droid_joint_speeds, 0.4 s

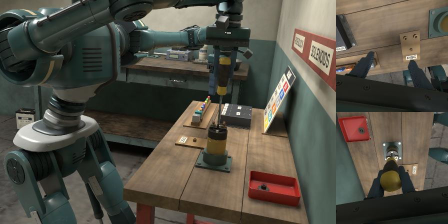R joints 115 -3 -95 65 -64 94 -42, 460 79 280, 0 1 -100, -94 -34 -1, 29. L joints 89 66 -76 117 -84 103 -141, 388 289 183, -1 0 -100, -22 -98 0, 74. Torso joints 408. Base. Camera 705 -766 428, -41 86 -30, 89 45 6

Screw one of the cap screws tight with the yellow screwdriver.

[-0.14, 0.01, 0.22, 0.02, -0.21, 0.13, -2.10, 1.00, 0.00, 0.00, 0.00, 0.00, 0.00, 0.00, 0.00, 0.33, 0.000, 0.000, 0.000, 0.000]
